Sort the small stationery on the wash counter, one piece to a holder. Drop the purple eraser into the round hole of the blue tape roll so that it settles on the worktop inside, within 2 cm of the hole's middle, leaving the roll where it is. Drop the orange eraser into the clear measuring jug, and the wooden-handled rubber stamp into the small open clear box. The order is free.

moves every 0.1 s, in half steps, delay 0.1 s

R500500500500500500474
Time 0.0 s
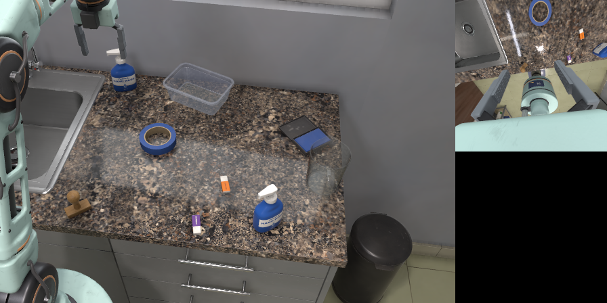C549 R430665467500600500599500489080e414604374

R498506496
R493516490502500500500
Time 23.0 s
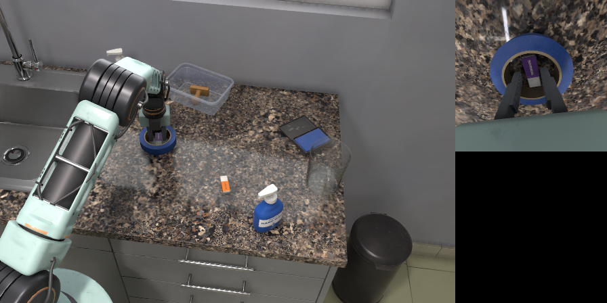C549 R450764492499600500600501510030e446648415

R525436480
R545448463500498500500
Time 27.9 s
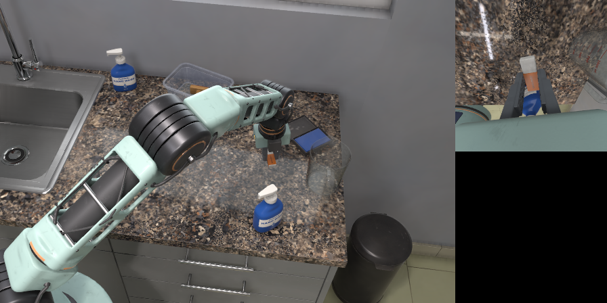C549 R536738451507600505599493514019e479641380

R621450507505504492500
R621458505506502494500
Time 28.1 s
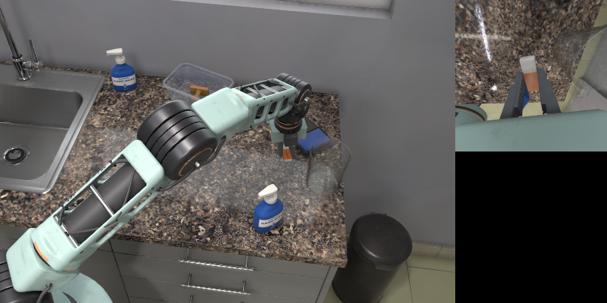C549 R546733452509599506599491513019e482645380

R617466508506502494500
R603480509506502494500
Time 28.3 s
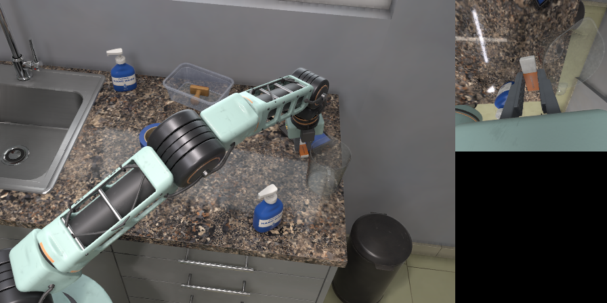C549 R559729452511599508599488512019e487656383

R587494508505504492500
R558508504
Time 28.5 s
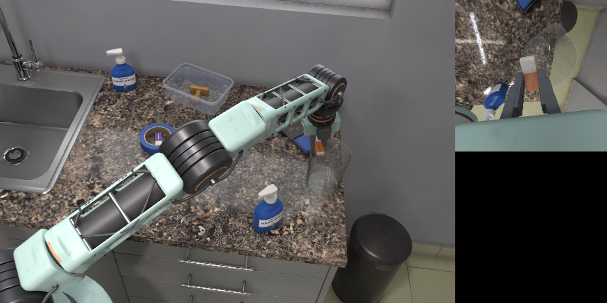C549 R566727453512599509599487511019e489661385

R534516502504502494500
R514514501
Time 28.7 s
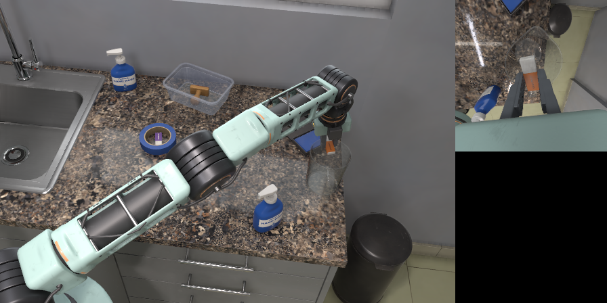C549 R573728454514598511598485509019e490672389

hold
hold
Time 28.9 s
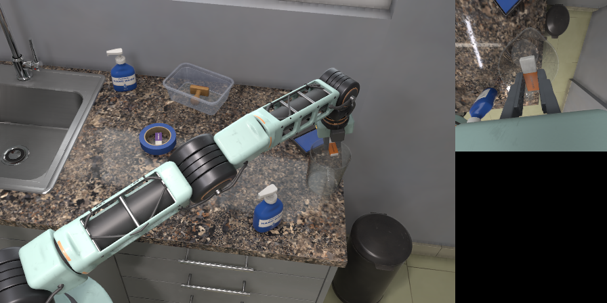C549 R574729453516598511598483509019e491672389

hold
hold
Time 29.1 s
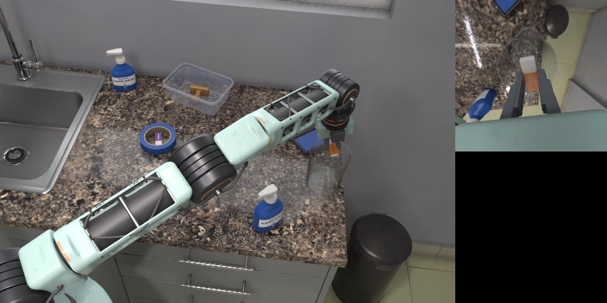C549 R574730454516598511598483509019e491672389

hold
hold
R500526498
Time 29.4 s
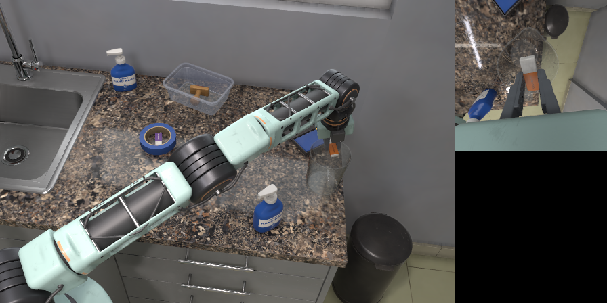C549 R574730454516598511598483509019e491672389

R500556498
R500582498
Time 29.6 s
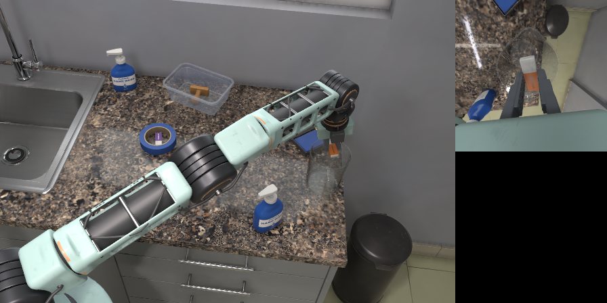C549 R574733453516598511598483509019e491672388

R500588500
R500576500
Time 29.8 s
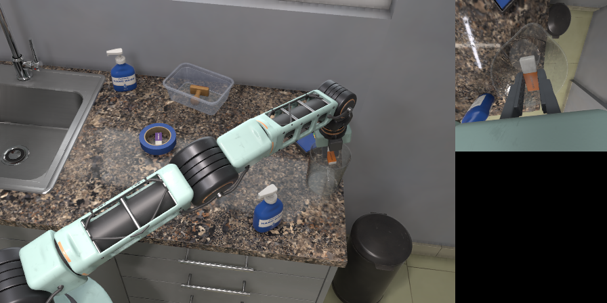C549 R574741453516598511598483509019e492674387

R498560500500500500514
R500538500
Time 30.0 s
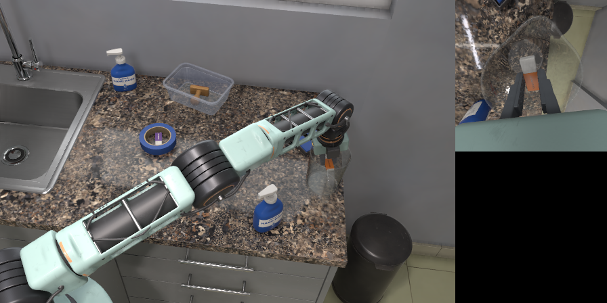C549 R574747453516598511598483509019e492676387

R498520500
R498508500
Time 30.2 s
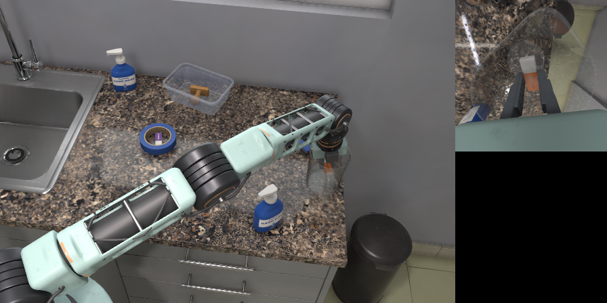C549 R574749453516598511598483509020e493677388

hold
R500500500
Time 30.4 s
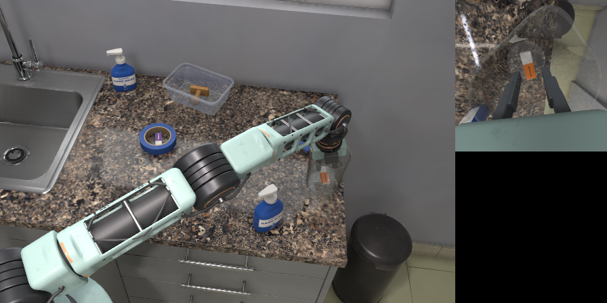C549 R574750453516598511598483509034e493677388

hold
hold
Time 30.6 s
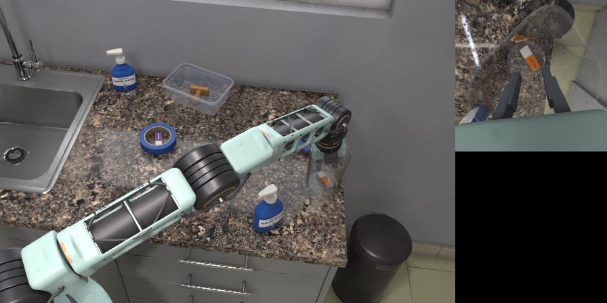C549 R574750453516598511598483509034e493677388

hold
hold
R500486500
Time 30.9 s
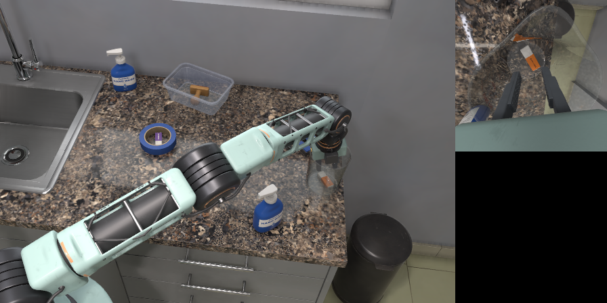C549 R574750454516598511598483509034e493677388

R500470500
R500438500
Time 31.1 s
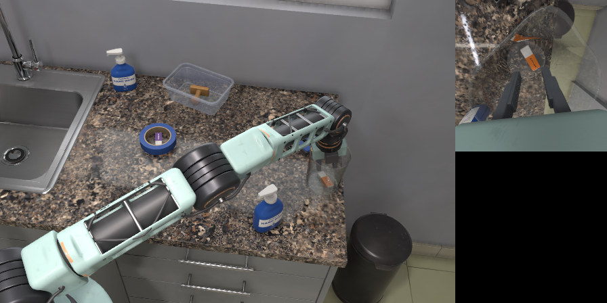C549 R574748454516598511598483509034e492677388

R498412498
R496390496
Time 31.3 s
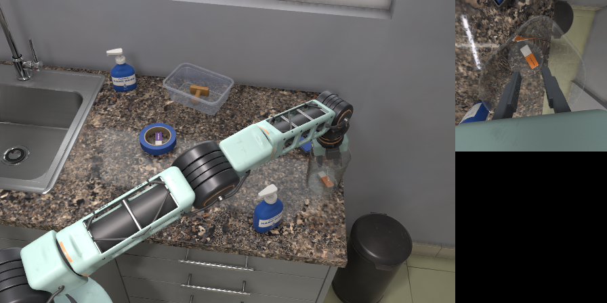C549 R574742454516598511598483509034e492674388

R489382491500500500530
R479388482
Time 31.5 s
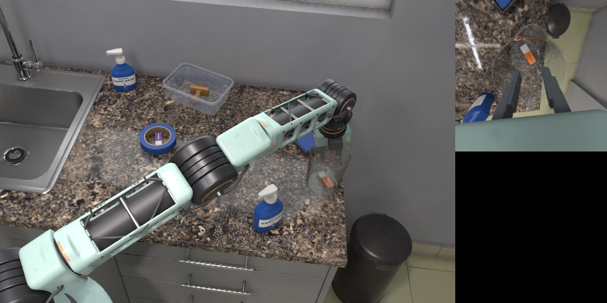C549 R574732453516598511598483509034e491670387

R466398472
R462416469e478396449
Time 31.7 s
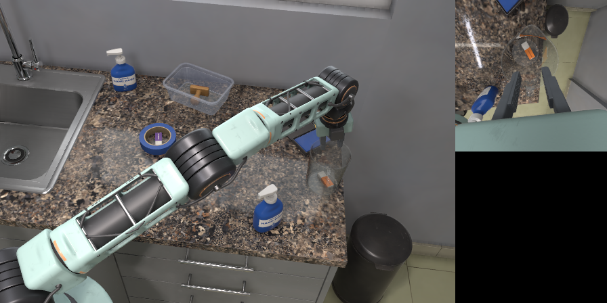C549 R571722451516598511598483509034e489661384

R462434471e480412451
R472456478500500500500
